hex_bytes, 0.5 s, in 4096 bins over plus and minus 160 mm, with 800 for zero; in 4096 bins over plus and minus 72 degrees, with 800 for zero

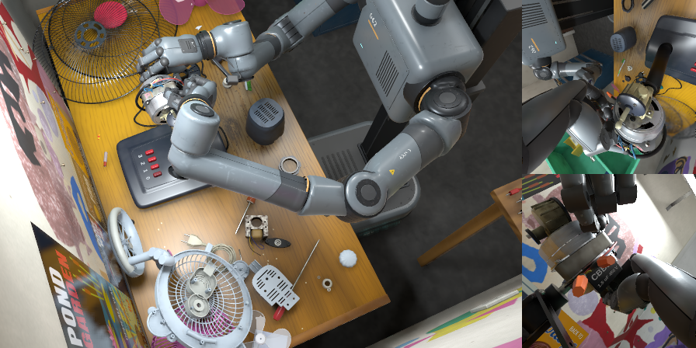R -222 990 637, -82 54 -20, -46 -82 -35, 0, tips 15 43 123, 24 48 124, 6 47 121, -14 43 56. L -142 945 576, -68 37 63, -72 -52 -47, 0, tips 18 -34 108, 25 -54 109, 6 -44 65, -13 -41 58. Base. Camera 1384, 3 93 38, 100 -4 0

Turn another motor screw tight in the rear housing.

800800800800800800FF98008008008008008008008008008008008007F78147F289B8866BEF437F88107FF80F7B17FF8008058687FF810863800800800
